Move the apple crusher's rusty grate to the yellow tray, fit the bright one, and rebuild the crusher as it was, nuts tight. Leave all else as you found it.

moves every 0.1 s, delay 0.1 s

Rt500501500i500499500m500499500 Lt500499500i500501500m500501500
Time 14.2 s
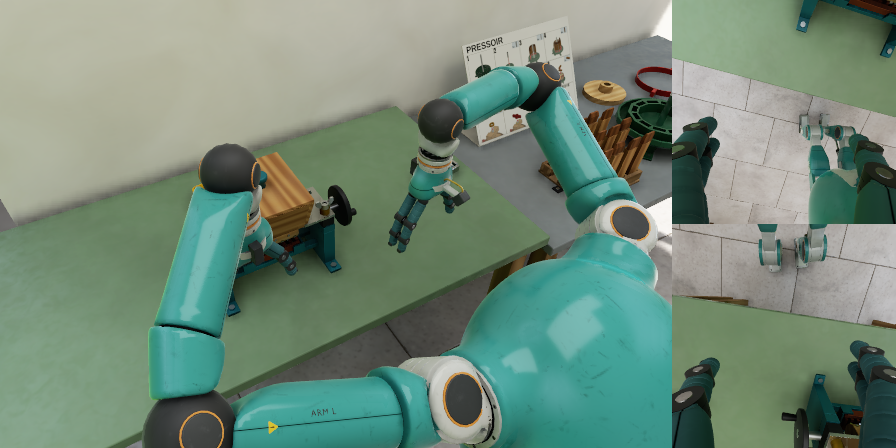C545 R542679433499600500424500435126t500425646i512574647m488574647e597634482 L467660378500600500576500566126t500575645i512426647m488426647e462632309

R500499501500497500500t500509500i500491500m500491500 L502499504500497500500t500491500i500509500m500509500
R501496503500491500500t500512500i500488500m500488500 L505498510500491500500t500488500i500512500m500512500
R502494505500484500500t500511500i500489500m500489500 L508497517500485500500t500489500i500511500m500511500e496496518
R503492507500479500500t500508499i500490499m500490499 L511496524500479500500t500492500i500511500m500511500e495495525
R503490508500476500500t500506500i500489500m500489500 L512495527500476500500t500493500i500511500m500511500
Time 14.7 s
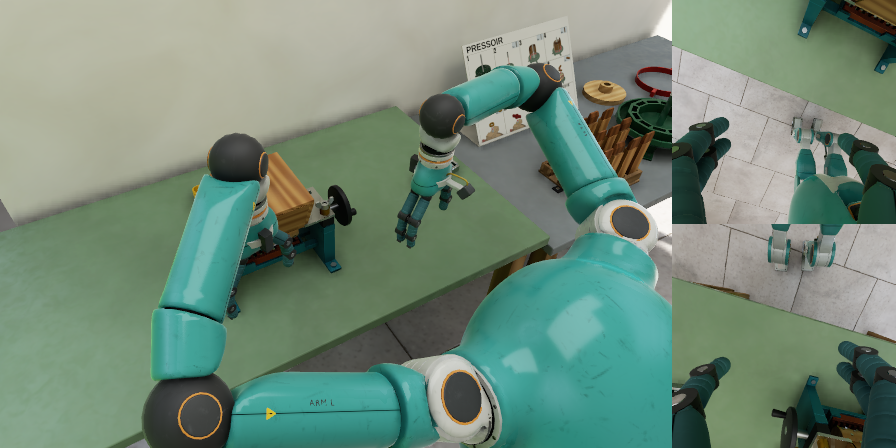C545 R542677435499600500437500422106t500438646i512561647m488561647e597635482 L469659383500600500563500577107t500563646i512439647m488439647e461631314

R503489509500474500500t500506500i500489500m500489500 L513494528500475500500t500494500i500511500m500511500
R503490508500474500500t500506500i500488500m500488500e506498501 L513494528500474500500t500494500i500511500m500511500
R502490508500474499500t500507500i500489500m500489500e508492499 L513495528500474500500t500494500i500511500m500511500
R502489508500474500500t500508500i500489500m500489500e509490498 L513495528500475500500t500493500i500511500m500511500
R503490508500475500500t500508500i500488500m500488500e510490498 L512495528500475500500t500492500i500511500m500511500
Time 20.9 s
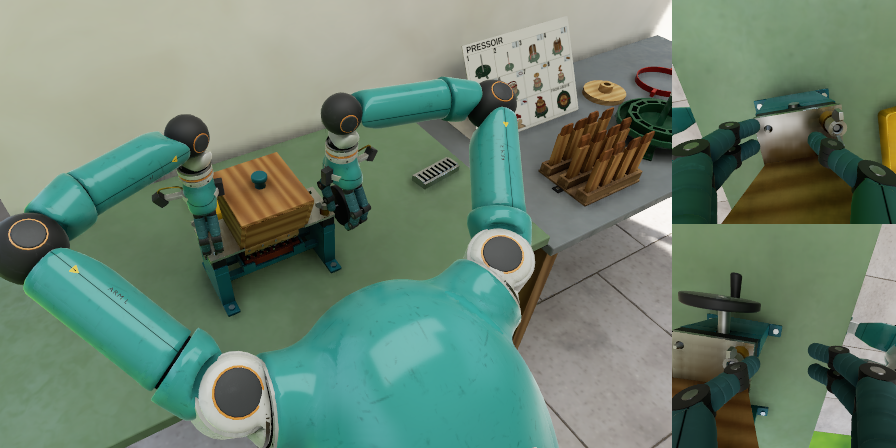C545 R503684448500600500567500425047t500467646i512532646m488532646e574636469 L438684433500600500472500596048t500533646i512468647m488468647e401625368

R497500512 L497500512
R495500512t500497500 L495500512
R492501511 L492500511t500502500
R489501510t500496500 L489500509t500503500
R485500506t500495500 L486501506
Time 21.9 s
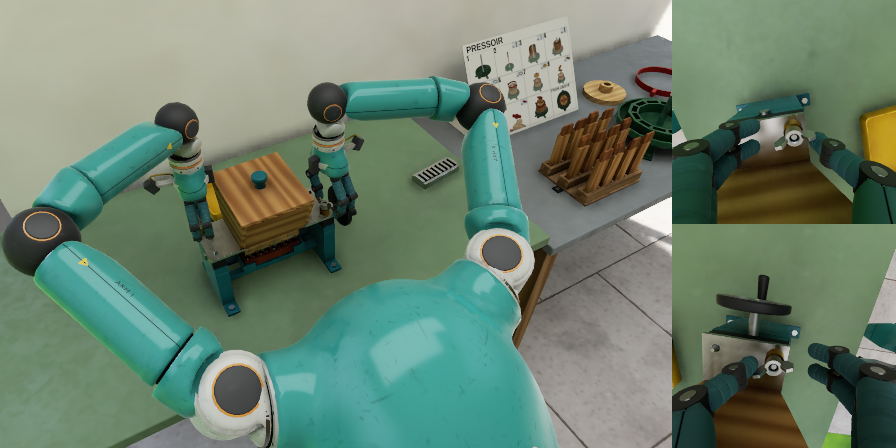C545 R496684456500600500566500425050t500465646i512532646m488532646e568638470 L432684441500600500472500596049t500534645i512468647m488468647e402627372

R492500490t500502500e491494498 L492500490
R487499481 L486499480
R496498475t500503499 L494499474t500498500
R510499476t500503499 L509499476
R522499487t500504499 L523499487t500496500e503493497
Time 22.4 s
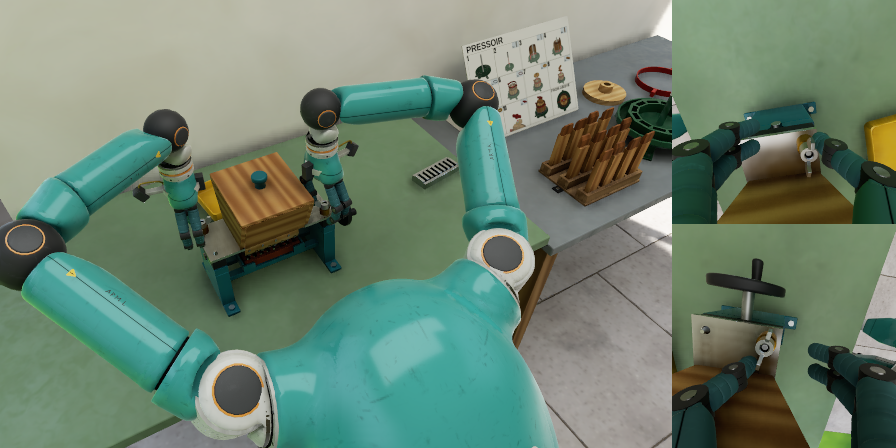C545 R494684449500600500566500425050t500464646i512532646m488532646e565636469 L429684434500600500471500596052t500537646i512468647m488468647e398627366

R527499501t500505499 L528500500t500495500e510491510
R521500515 L524500516t500496500
R510501526 L511500527
R493501527 L494500526
R480501520t500498501 L480501518
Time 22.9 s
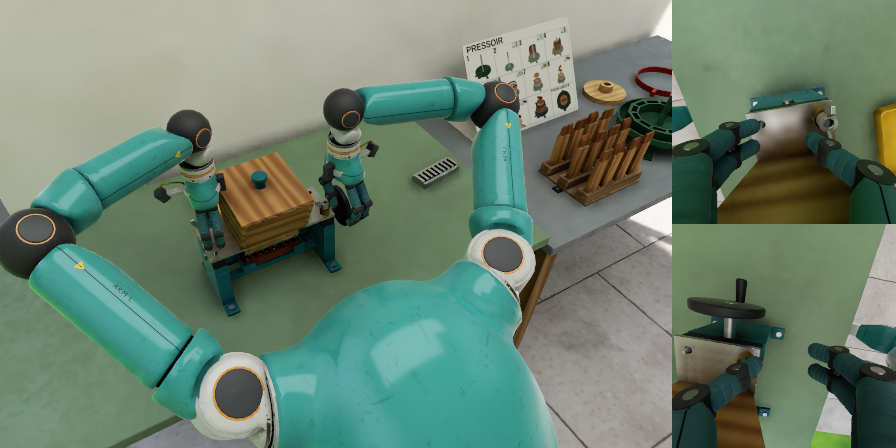C545 R503683449499600500567501426045t500470645i512532646m488532646e574637469 L438684435499600500471500596045t500530645i512468647m488468647e402625371

R474501503t500496501e476497501 L474500503t500503500
R476500487t500495501 L476500488t500504500
R488499477t500495501 L488500477t500504500
R502499473500500500500t500497501 L502500473
R517499481 L517499481
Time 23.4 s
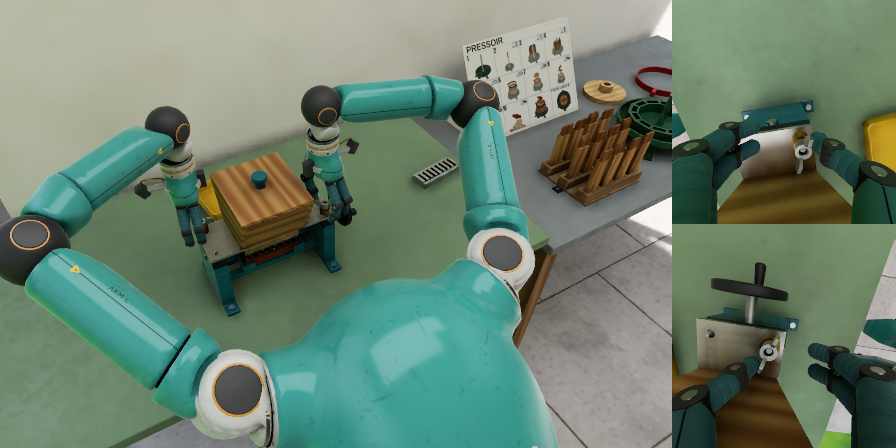C545 R494683452500600500566500425048t500467645i512532646m488532646e565636470 L429684437500600500472500596049t500534646i512468647m488468647e399627367

R526499494 L526499492t500496499
R525500510t500503500 L527499509
R517501523t500504499e521503499 L519500523t500497500
R501501528t500502499e506502500 L502500528e512499520
R486500525e489503502 L485500524
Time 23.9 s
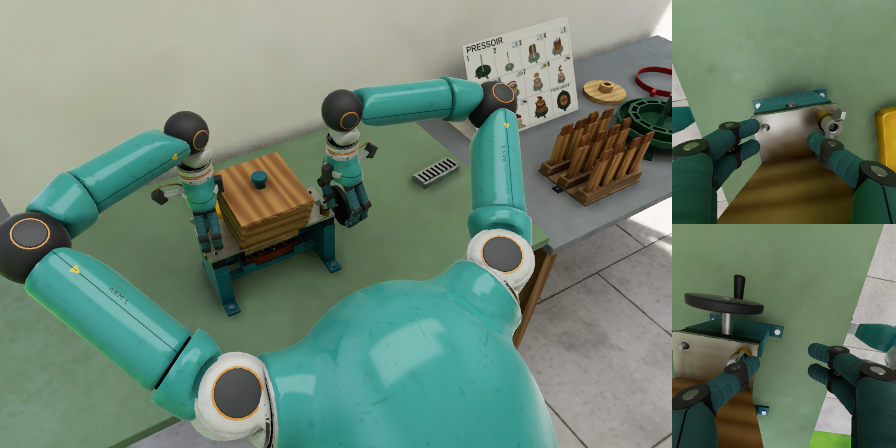C545 R502683448500600500567500426048t500467646i512532646m488532646e574637469 L438683433499600500471500596047t500532645i512468647m488468647e401625370

R475500510t500498500e477500502 L475500510t500503501
R473500494t500496501 L474501495t500504501
R482499480 L483500481
R495499473t500497501 L495500473t500502500
R512500477 L511500476
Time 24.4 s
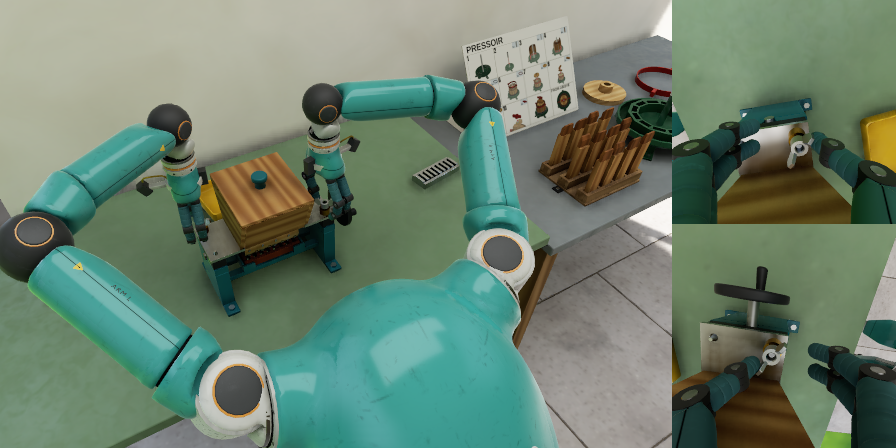C545 R494683452500600500566500425048t500466646i512532646m488532646e565636470 L429683437500600500472500596050t500535646i512468647m488468647e400627368

R523500487 L523500486t500497499
R526500503t500503499 L527499503
R522500517t500504499e524501498 L525499518t500496500
R509500528t500503499 L510500526
R493500528 L494500527
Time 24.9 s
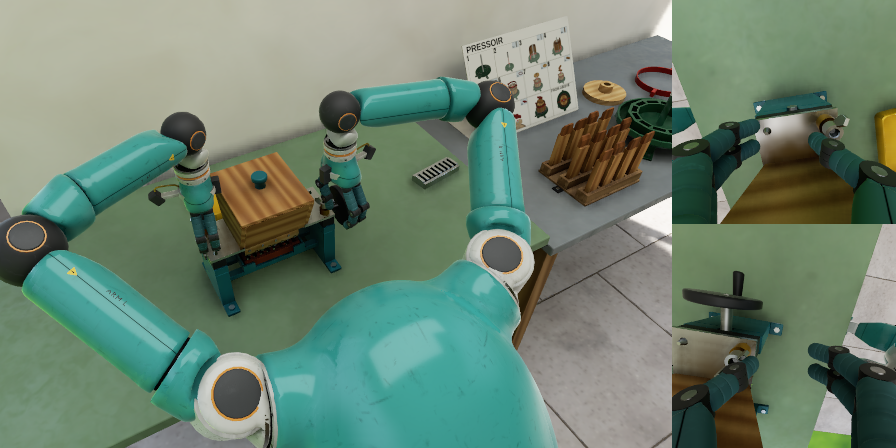C545 R503683448500600500567500426048t500467645i512532646m488532646e573636469 L438683433499600500471500596047t500532645i512468647m488468647e401625369

R479501517 L479501516e501502504
R472501502t500497501 L472501502t500503500
R477500486t500496501 L478500486t500504500
R489499476t500496501 L489500475
R505499475 L505499475
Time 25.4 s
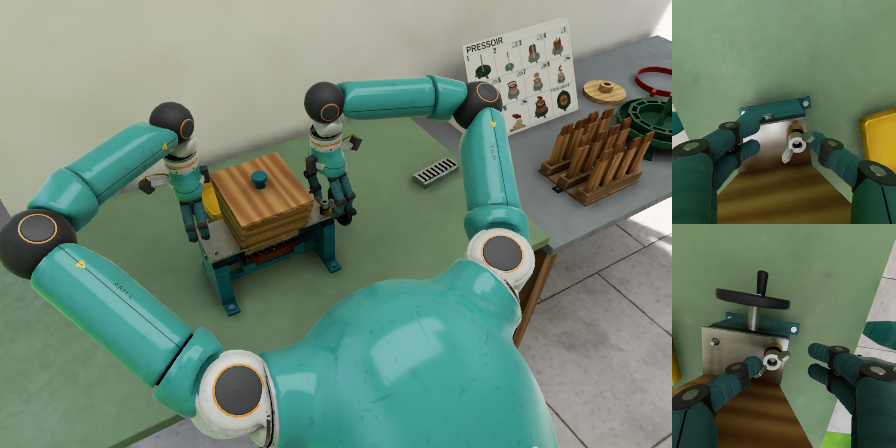C545 R494683453500600500566500425047t500467645i512532646m488532646e565637470 L429683438500600500472500596049t500534645i512468647m488468647e400626369

R518499481e514495498 L518499481
R526499496e524498498 L526499495t500496500
R525500511t500504499e526503499 L527499511t500496500
R515501524e517505500 L516500523t500497500
R501500529t500502500e505504501 L502500529t500499500
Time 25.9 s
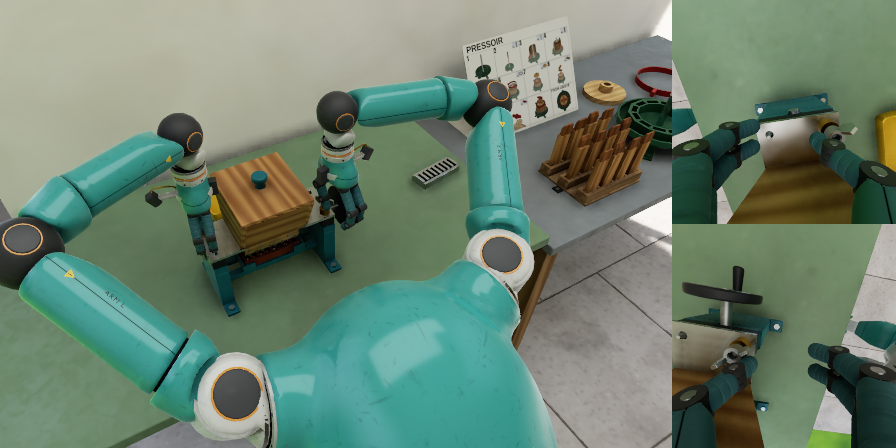C545 R502682447500600500567500426049t500466646i512532646m488532646e572636469 L437683432499600500471500596048t500533645i512468647m488468647e400625367

R485501522e489502502 L485501522
R474501508 L475501508t500501500
R475500491t500499500 L476500491
R482499482500501500500 L482500483500499500500t500501500
R490499493498506499500 L490499493498494499500t500501500
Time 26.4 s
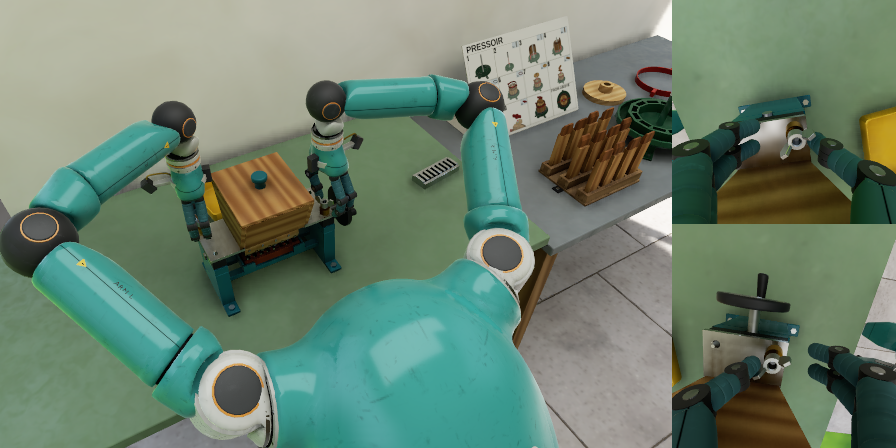C545 R495683454500600500566500425047t500468646i512532646m488532646e566637470 L430683439500600500471500596047t500532645i512468647m488468647e401627370

R495500509497511497500 L497500509496489498500
R500503517496514497500 L506502520494487498500
R503504516495513497500 L512503522495488499500
R503503510497508498500 L510502514497492499500
L504501504
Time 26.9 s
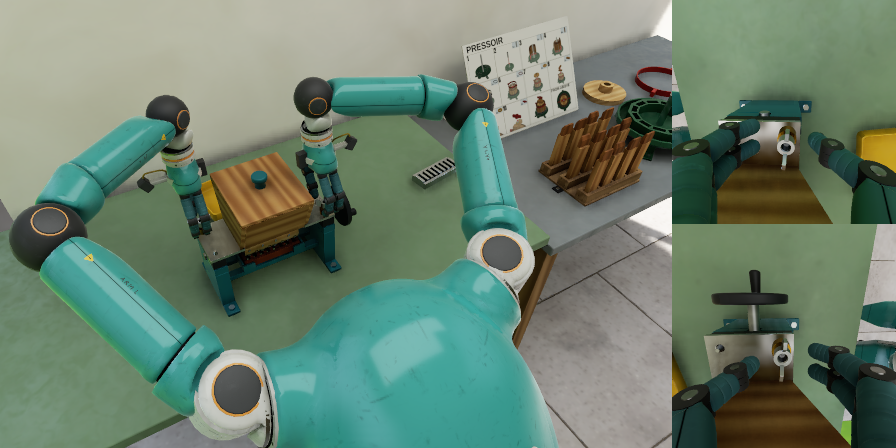C545 R492683457504600493551492414048t500467646i512532646m488532646e563638470 L430683443503600493455508589048t500533645i512468647m488468647e404628376

hold
hold
R500500500500506500500t500504500i500496500m500496500 L500500500500506500500t500496500i500504500m500504500e501498499
R500501500500511500500t500505500e503497499 L500500499500510500500t500495500i500505500m500505500
R500500500500508500500t500505500i500496500m500496500 L500500499500507500500t500495500i500505500m500505500
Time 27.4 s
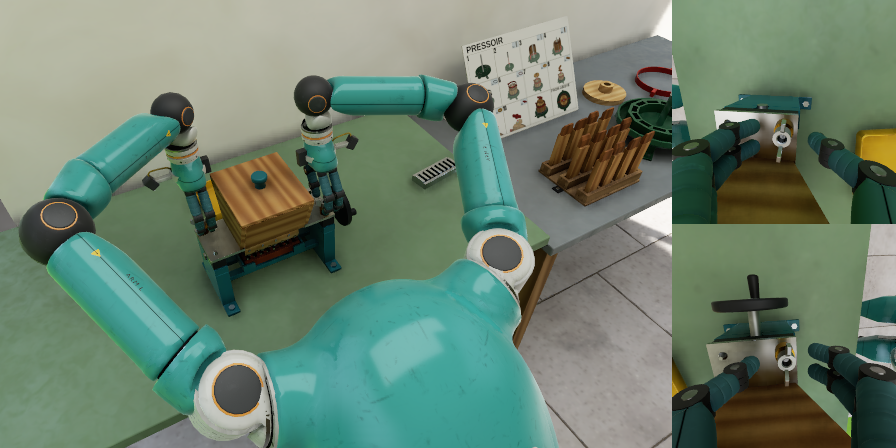C545 R493683457504600492548491413048t500467646i512532646m488532646e563638470 L431684444504600492453509588048t500533645i512468647m488468647e405628378

Rt500505500i500496501m500496501 Lt500495500i500505500m500505500
Rt500505500i500496501m500496501 Lt500495500i500505500m500505500
R500500500t500505500i500496500m500496500 Lt500495500i500505500m500505500
Rt500505500i500494500m500494500 Lt500495500i500505500m500505500
Rt500505500i500494500m500494500 Lt500495500i500505500m500505500
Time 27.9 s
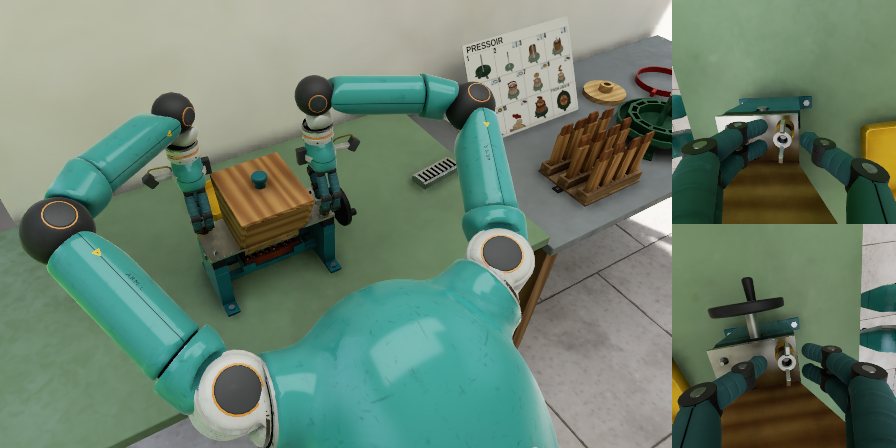C545 R493684457504600492539491409034t500474646i512526647m488526647e563637470 L431684444504600492461509592032t500525645i512476647m488476647e405627378

Rt500505500i500495500m500495500 Lt500495500i500505500m500505500
Rt500505500i500494500m500494500 Lt500495500i500505500m500505500
Rt500505500i500494500m500494500 Lt500495500i500505500m500505500
Rt500505500i500495500m500495500 Lt500495500i500505500m500505500
Rt500505500i500494500m500494500 Lt500495500i500505500m500505500
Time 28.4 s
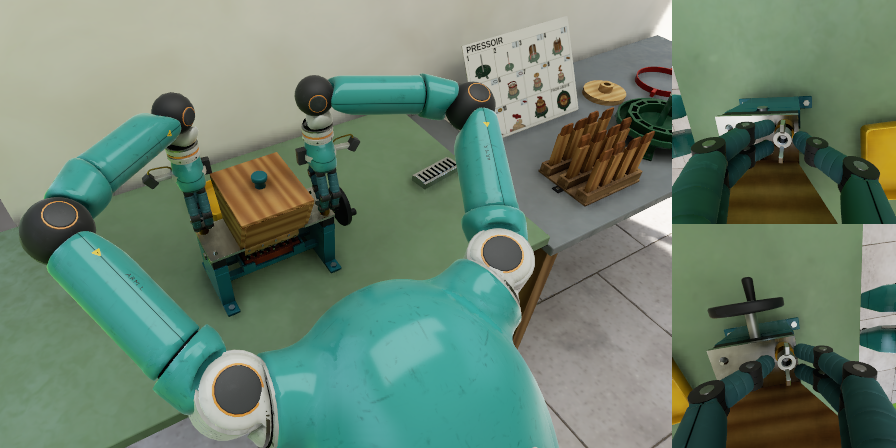C545 R493683457504600492540491409017t500483645i512517647m488517647e563637470 L431684444504600492461509592016t500517645i512483647m488483647e405627378

Rt500505500i500494500m500494500 Lt500501500i500505500m500505500
Rt500500499i500499500m500494500 Lt500501500i500505500m500505500
Rt500499499i500500499m500494499 Lt500498500i500501500m500501500
Rt500503499i500496499m500498499 Lt500489496i500505498m500505498
Rt500512496i500490496m500495497 Lt500481492i500510495m500510495
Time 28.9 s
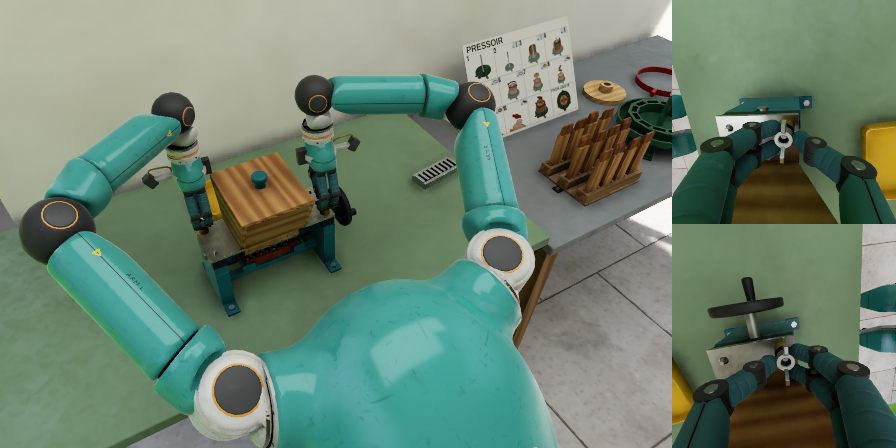C545 R493683457504600492540491409010t500485646i512514647m488510647e563637470 L431684444504600492461509592011t500517646i512488647m488489647e405627378

Rt500517493i500485494m500491495 Lt500477488i500516492m500515492
Rt500516493m500489495 Lt500479489m500514493
Ri500485494m500490496 L500500499i500516493
Lt500480490m500512495
Rt500515493i500485494
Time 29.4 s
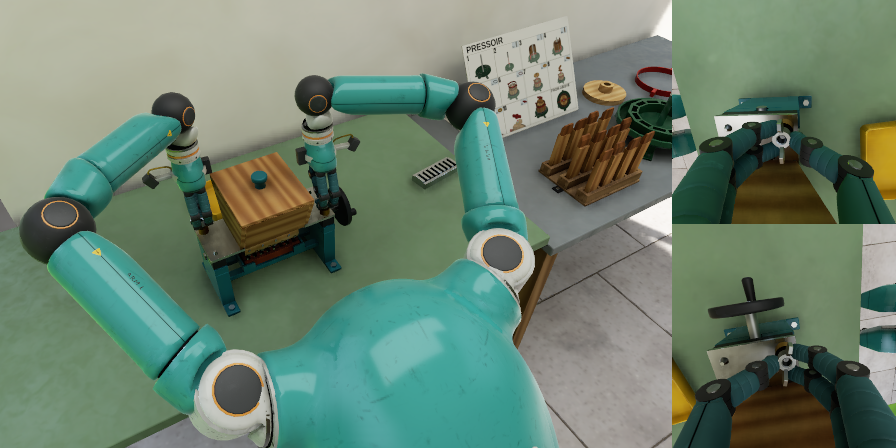C545 R493684457504600492540491409005t500488645i512513647m488508646e563637470 L431684444504600492461509592006t500512645i512489646m488491645e405627378

Rm500490496
R500497499t500516493i500484494 L500496499
R500492499 L500492499
R500487500t500517492i500484493m500489495 L500487499
R500485503i500483493 L497485501t500486494i500513495m500508497
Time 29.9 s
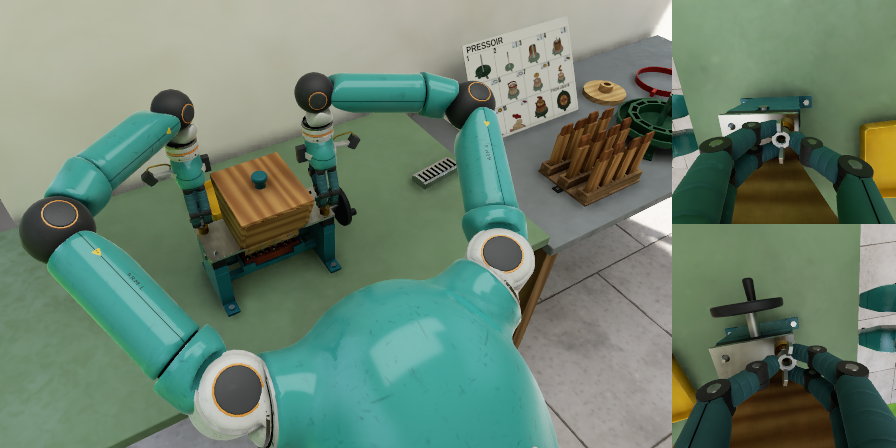C545 R493682457504600492540491409005t500488645i512513647m488508646e563637470 L431682444504600491461509592006t500512645i512488646m488491645e405627378

R505488519500499500500 L482489504500498501500
R510493536500498500500t500518491i500482492e509500500 L466499507500496500500
R513501546500497500500m500488495 L463517507500496500500
R514507550500497500500 L469533506501496500500
R515510551500497500500t500519491i500481492 L478544504
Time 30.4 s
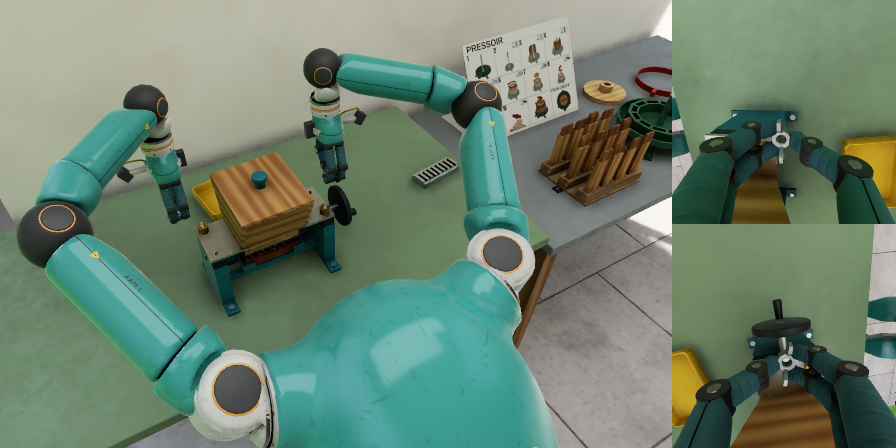C545 R496677471504600492542491410005t500488645i512513647m488508646e566637470 L419681446504600492457509590006t500512645i512488647m488490646e404629377

R515511550501497500500t500520490i500481491m500487494 L485550502500498500500e492518502
R514517547501497500500 L488551502
R513525543501497500500e500512504 L488551502500499500500i500514494
R509536533e501513504 L490552502500499500500t500486494i500513494m500508497
R506546522501499500500 L492549501
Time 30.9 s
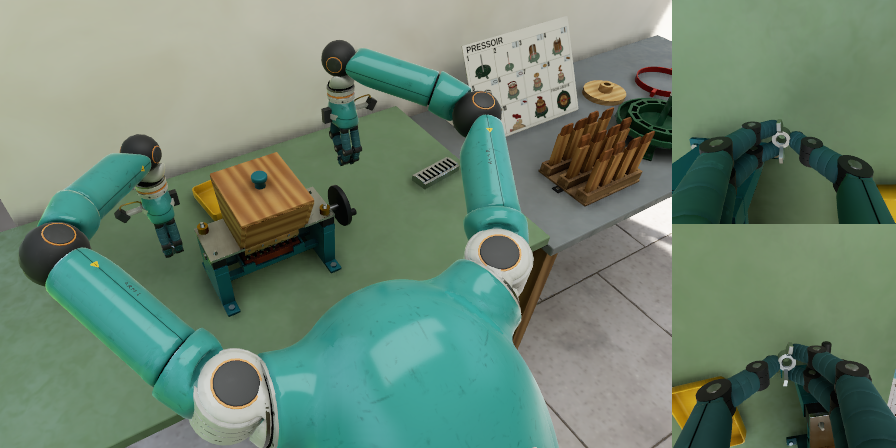C545 R504686497504600492547491412005t500489645i512513647m488508646e568643472 L410708448505600492454509588006t500512645i512488647m488490646e399640378

R505551515500499500500 L496535500t500484493i500515493m500509496
R504552511500499500500 L498519500t500486494i500513494m500508497
R503552509e500521504 L500508500
R502549507e499519503 L500504500
R501535504 L500502500
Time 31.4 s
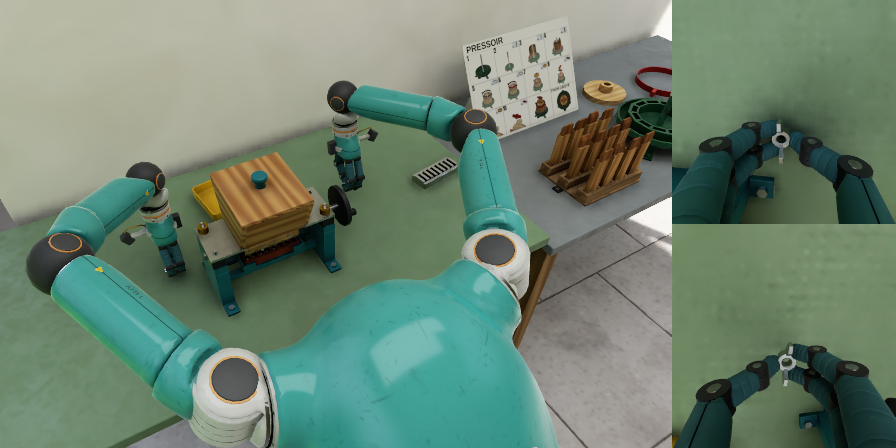C545 R507716507505600492549491413005t500489645i512513647m488508646e569655474 L408724448504600492453509588006t500512645i512488646m488490646e398647380

R500519501 L500502500500499500500t500485493i500515493m500510496
R500508500 Lt500483492i500517492m500512495
R500504499 L500502500500500500500t500481491i500519491m500513494
R500503500
hold
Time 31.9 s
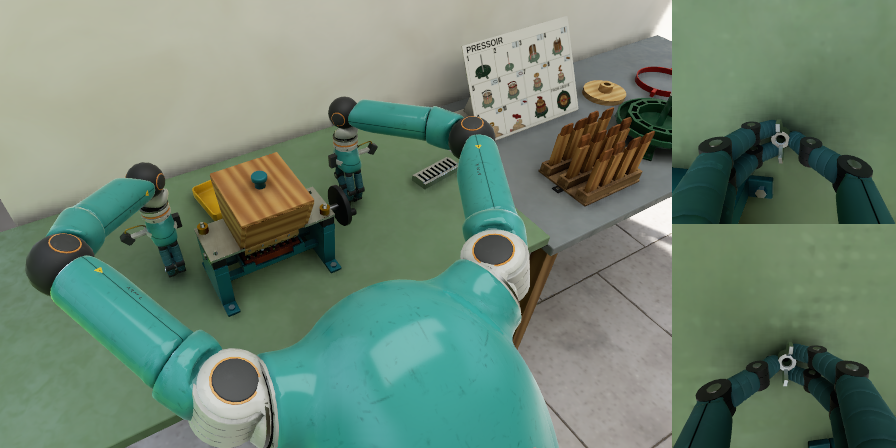C545 R507724507504600493549492413005t500489645i512513647m488508646e569660475 L408724448504600493453508588005t500511645i512488646m488490646e398648380

hold
R500502500t500514494i500484494m500490496 L500501499t500486494i500514494m500510496
R500501500t500505498i500495498m500497499 L500500499t500495498i500505498m500503499
Rt500499500i500501500m500501500 L500500500t500501500i500499500m500499500
R500501500t500498500i500502500m500502500 Lt500502500i500498500m500498500
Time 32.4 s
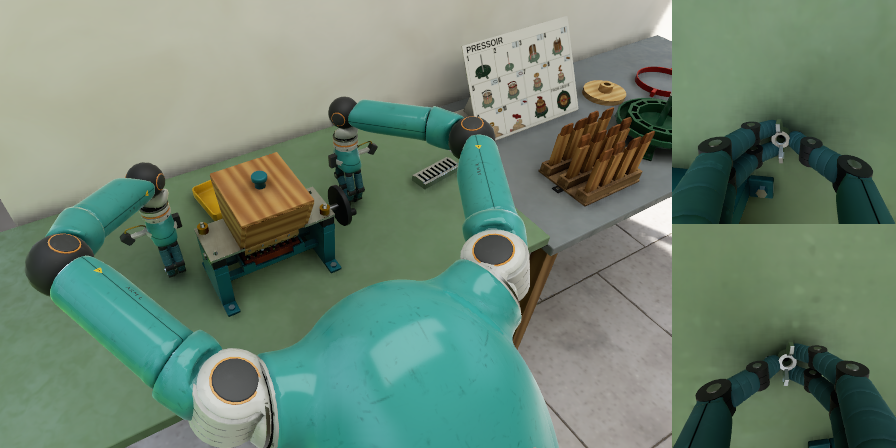C545 R507724507504600493549491413006t500489645i512514648m488509646e569660475 L408724448504600493453508588007t500512645i512487647m488490646e397647380

R500499500t500496500i500502499m500503499 L500499500t500503500i500497500m500497500
R500497500t500495500i500503499m500503499 L500497500t500504500i500497500m500496500
R500494500t500486501i500510499m500515500 L500493500t500514500i500488499m500486500
R500491500t500485501i500513500m500517501 L500490500t500514500i500487499m500484500
R500487500i500510500 L500488500i500490500m500488500
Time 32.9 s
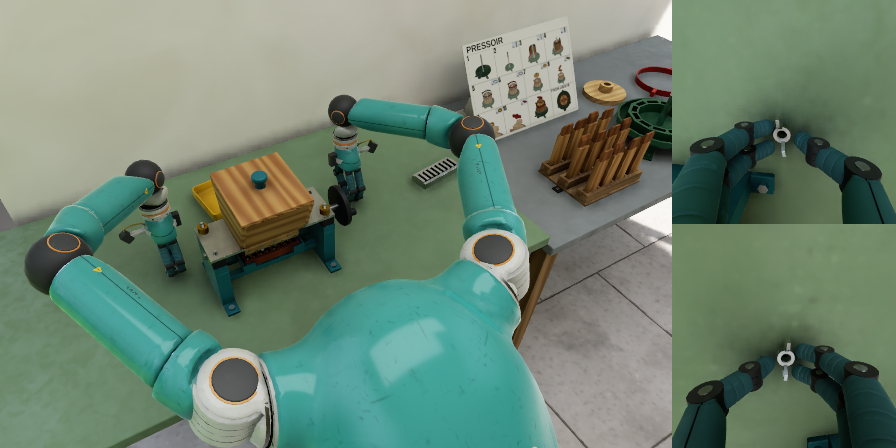C545 R507722507504600492549491413024t500479645i512521647m488518646e569659475 L408722448504600492453509588025t500522645i512479646m488481646e397647380

R500482500m500507500 L501484500
R499470497 L503472500
R498459493 L506460499
R497453491e499478496 L508456498
R497453489e499476495 L509457498
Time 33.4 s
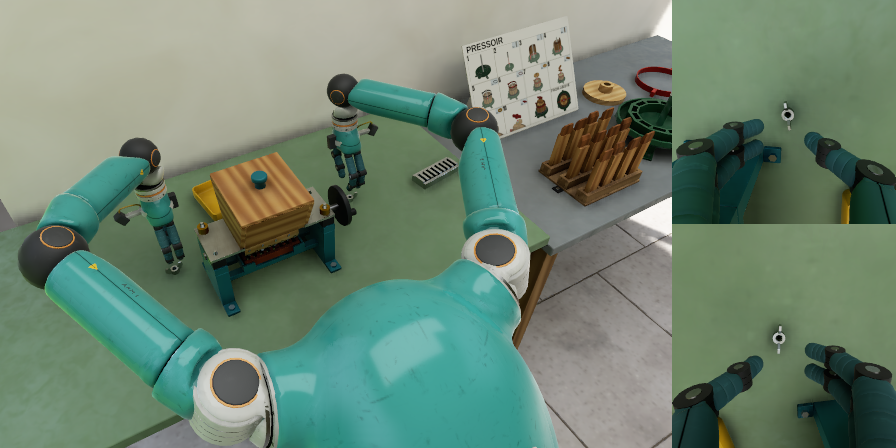C545 R506706505504600492548491413041t500470646i512529647m488528646e569654474 L409707448504600493453508588040t500529645i512472647m488472646e398641378

R497454489e497478495 L510457499
R496455487e495479495 L510456499
R493464478 L512457498500500501500
R490474468501500500500 L516461497
R489485460 L527477495e509484499
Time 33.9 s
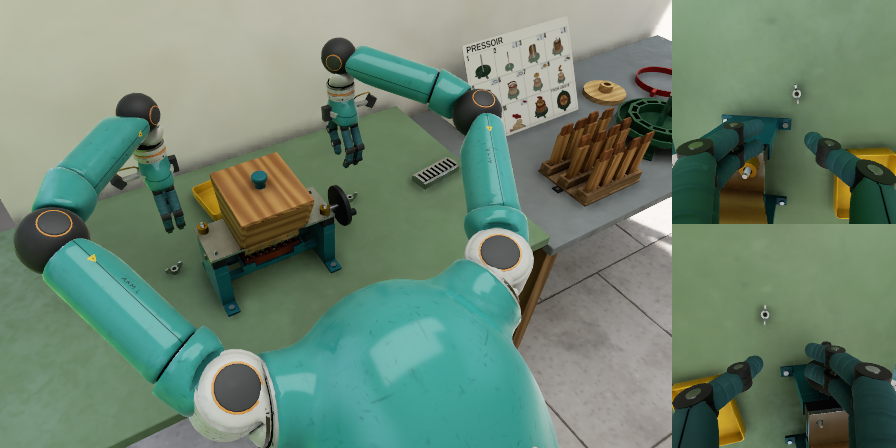C545 R503683496504600493549492413041t500470646i512529647m488529646e568642472 L416683446504600493453508588040t500529645i512472647m488472646e402631377

R487492456 L537493493501500500500
R487496455 L533502494
R486496454500500501500 L522504496
R486497453e493491497 L511504498
R487499456
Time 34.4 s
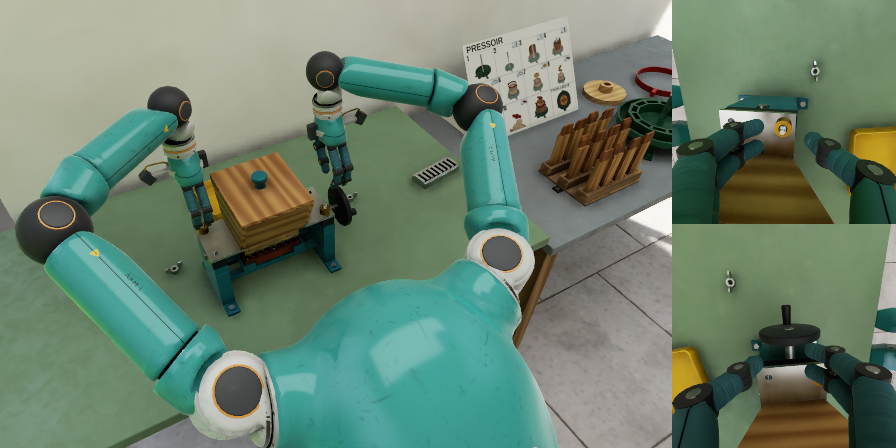C545 R497680474504600494549493413041t500470646i512529647m488529646e567639470 L430680444503600494453507588040t500529645i512472647m488472646e405626376

R490501466
R493503477
R497502488
hold
hold
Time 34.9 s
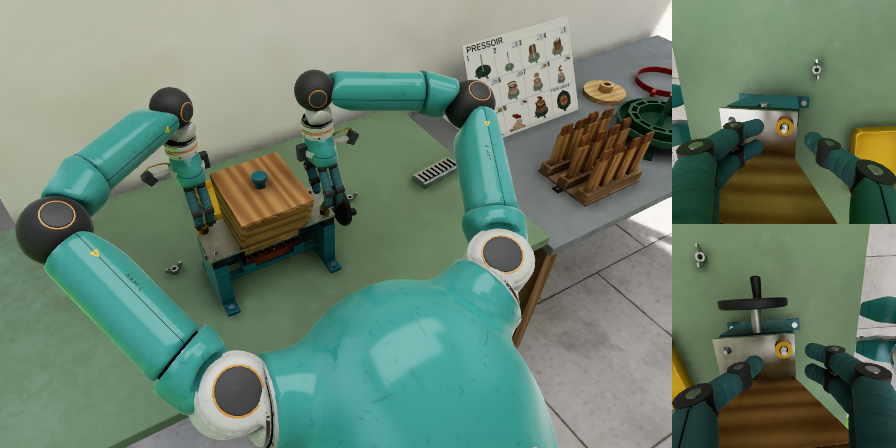C545 R493680457504600494549493413041t500470646i512529647m488529646e563636470 L431681444503600494453507588040t500529645i512472647m488472646e405626376

hold
R500510501t500505500i500494500m500495500 L500511500t500496500i500505500m500504500
R500520500 L501520500
R500519500t500505500i500494500 L501518500t500496500i500505500m500504500
R500512500t500505500i500494500m500496500 L500511500t500496500i500505500m500504500
R500506500t500505500i500494500m500496500 L500506500t500496500i500505500m500504500
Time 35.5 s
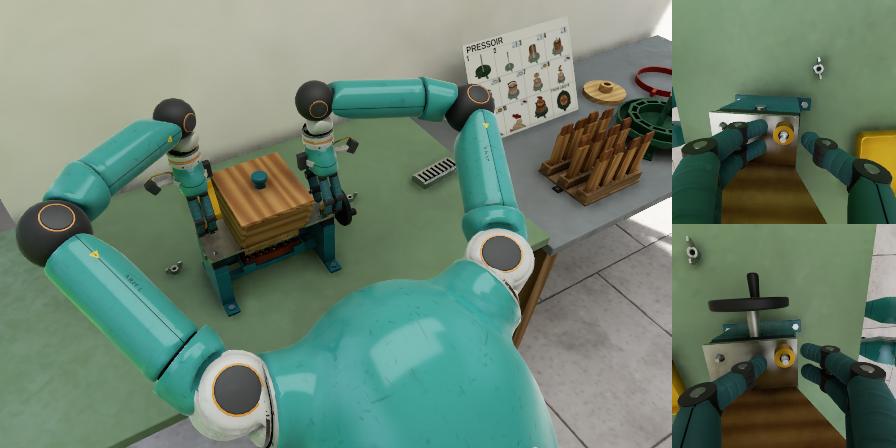C545 R493685457504600494549493413033t500474646i512524647m488525646e563639471 L431686444503600494453507588034t500526645i512476647m488475646e404628377

Rt500505500i500494500m500496500 Lt500496500i500505500m500504500
Rt500505500i500494500m500496500 Lt500496500i500505500m500504500
Rt500505500i500494500m500496500 Lt500496500i500505500m500504500
Rt500505500i500494500m500496500 Lt500496500i500505500m500504500
Rt500503500i500499499m500496500 Lt500496500i500505500m500504500
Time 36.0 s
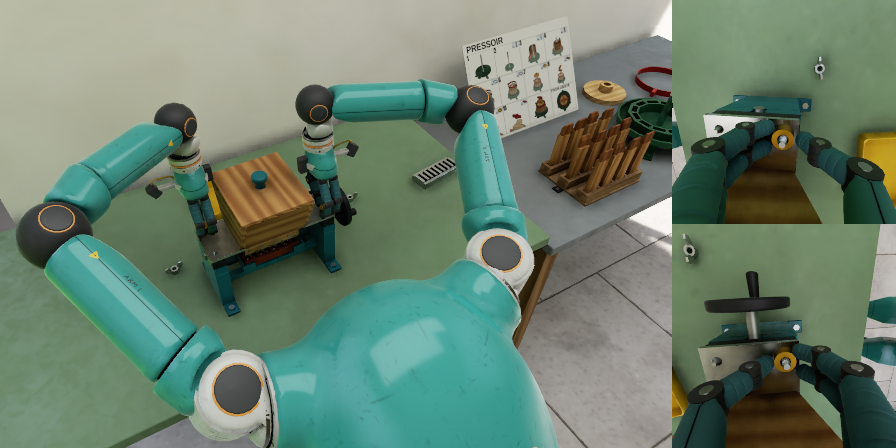C545 R493688457504600494549493413018t500482646i512516647m488519646e563640471 L431688444503600494453507588021t500520645i512483647m488481646e403629377

Rt500500499m500496500 Lt500499501i500505500m500504501
Rt500500499m500496500 Lt500502500i500500499m500504500
Rm500496500 Li500500499m500505500
Rm500495500 Lm500506500
Rm500499500 Lm500502500
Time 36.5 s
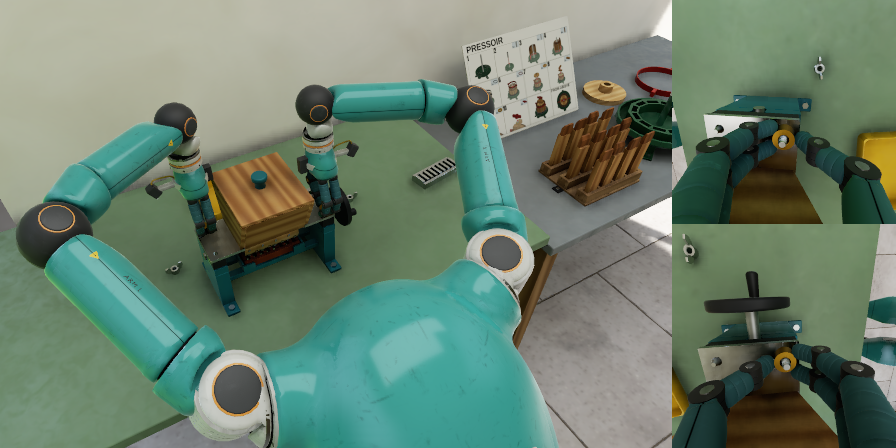C545 R493688457504600494549493413016t500482645i512516647m488514646e563640471 L431688444503600494453507588017t500519646i512486647m488486647e403629377

Rt500504499i500497499m500499499 Lt500496499i500503499m500502499
Rt500507497i500495498m500497498 Lt500493498i500505498m500503497
Rt500506498 Lt500494498m500503498
Lt500497499i500504499
Ri500495499 Lt500497499i500505499
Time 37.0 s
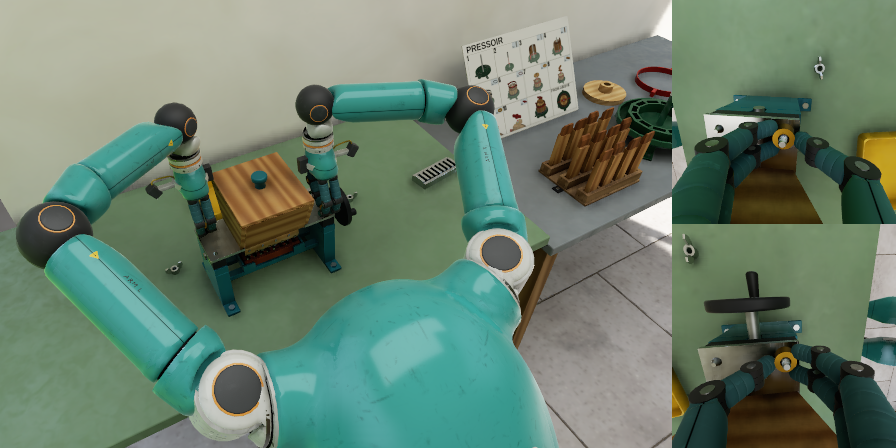C545 R493688457504600494549493413013t500484645i512515646m488512646e563640471 L431688444503600494453507588014t500517645i512486646m488488646e403629377

R500497500 L500497500t500496499m500503499
R500494500 L500494500
R500490500 L500490500t500495499i500506498m500504499
R500487500e500491497 L500486500
R500481500 L500481500
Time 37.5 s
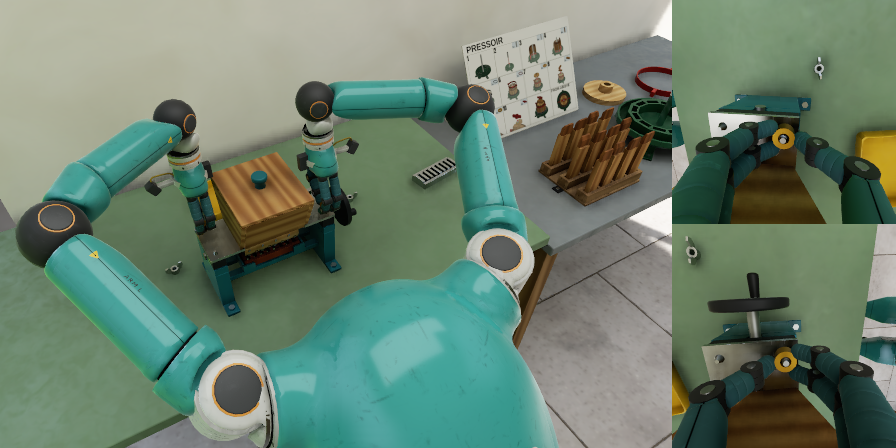C545 R493686457504600494549493413013t500484645i512515647m488512646e563639471 L431686444503600494453507588013t500518645i512486647m488488646e404628377

R502478502 L498479498t500495498
R512484513 L490488486t500493498i500507498
R523492525 L482501473t500492497i500507497m500504498
R530502531 L480520469e480507470
R533509534e532507499 L482535473t500493497e481511473
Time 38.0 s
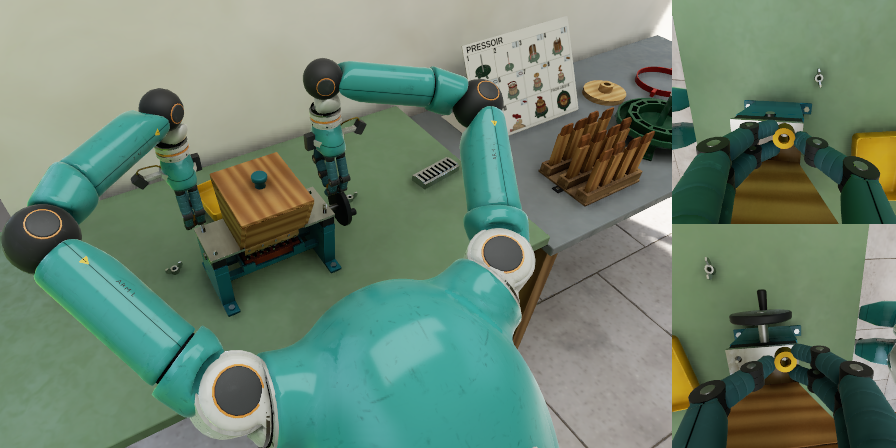C545 R496677461503600494549493413013t500484645i512515647m488512646e568636470 L428679440503600494453507588013t500517645i512486647m488489646e401626370

R533511536e531507498 L487544480m500503499e484516482
R532512535e528509498 L491547485e488516489
R529521531e525511498 L492549487e489518492
R525530526 L492549487e490517493
R518538519 L493549489e492517496
